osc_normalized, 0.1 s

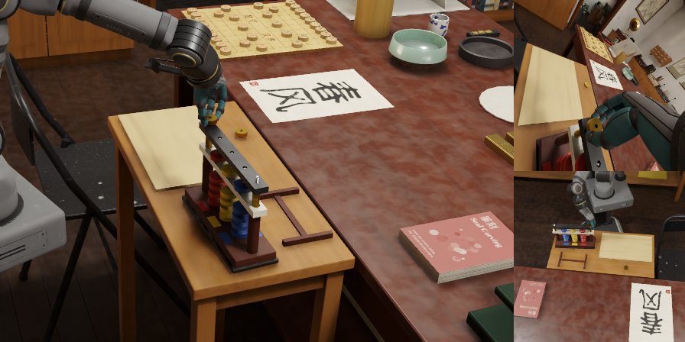R 437 -179 188, -1 0 -100, 93 36 -1, 19, tips 13 24 104, 21 54 105, 5 57 105. Base. Camera -472 -1236 944, 60 60 -53, 74 -67 6

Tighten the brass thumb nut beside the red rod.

[0.004, 0.003, 0.002, 0.002, -0.005, -0.237, 0.88, 0.000, 0.000, 0.000, 0.000, 0.000, 0.000, 0.000, 0.000, 0.000, 0.000, 0.000, 0.000]
